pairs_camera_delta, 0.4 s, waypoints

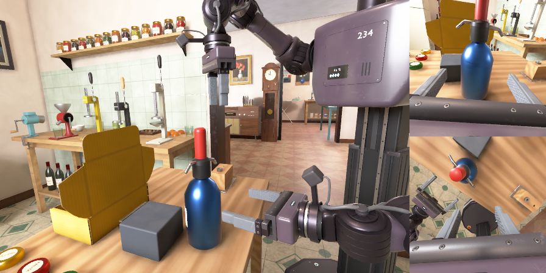R 35 -93 530, 3 98 19, -31 -17 94, 60. L 83 148 450, -78 0 62, 61 -17 77, 110. Base. Camera 1126, -4 -98 -19

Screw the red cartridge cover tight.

done
